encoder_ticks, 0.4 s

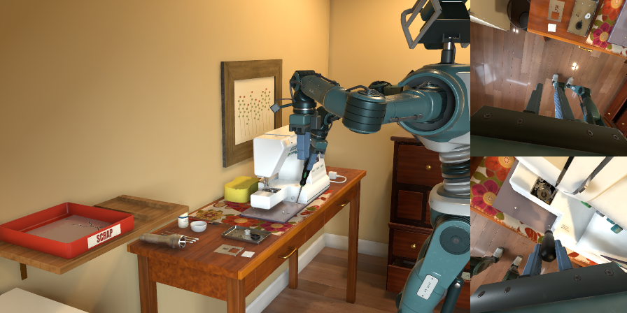R joints 85 35 -101 98 -113 72 -155, 521 -143 947, 30 -3 -95, 65 -72 22, 25. L joints 92 77 -80 123 97 -99 46, 358 328 1095, 1 0 -100, 1 -100 0, 24. Torso joints 468. Base. Camera -138 1598 1382, 48 -85 -21, -87 -49 -2
3010,2447,904,3161,757,2863,285,25,3094,2926,1138,3442,3149,917,2575,24,468,0,0,2048

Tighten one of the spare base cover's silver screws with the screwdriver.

3011,2447,901,3162,755,2861,266,0,3094,2926,1138,3441,3149,917,2575,25,468,0,0,2048
